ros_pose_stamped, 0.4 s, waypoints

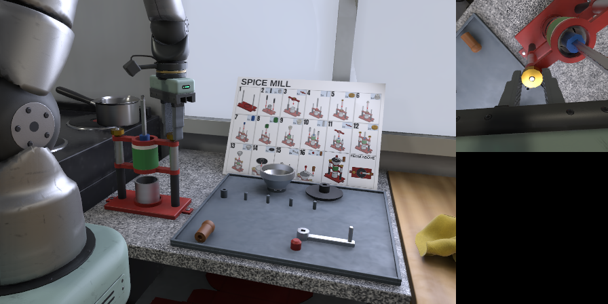R 490 8 188, 0 0 -100, 56 83 0, 28. Camera -289 -352 414, 91 27 -30, 29 -96 1
pose: {position: {x: 0.4897, y: 0.0076, z: 0.1878}, orientation: {x: -0.295, y: -0.956, z: 0.000, w: 0.000}}
gripper: {position: 0.0283}

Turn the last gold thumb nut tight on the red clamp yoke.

pose: {position: {x: 0.4908, y: 0.0079, z: 0.1867}, orientation: {x: -0.671, y: -0.741, z: 0.000, w: 0.000}}
gripper: {position: 0.0003}
